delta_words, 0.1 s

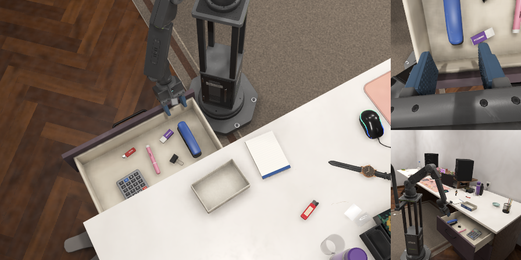R -141 1481 664, 21 88 -43, -86 -5 -52, 56. Camera 2258, -4 93 36, 100 5 0

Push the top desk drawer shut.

R left 27 down 1 away 46 cw 4 tipright 2
